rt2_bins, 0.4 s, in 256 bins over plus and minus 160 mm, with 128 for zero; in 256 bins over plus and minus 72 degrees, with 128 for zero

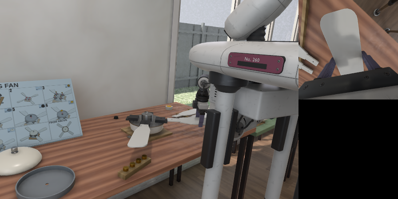R 569 -133 86, 13 -5 -99, -90 42 -14, 78. Base. Camera -338 590 490, 88 -41 -25, -41 -91 4

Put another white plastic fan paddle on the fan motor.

0 132 134 125 128 128 128 98 128 128 128
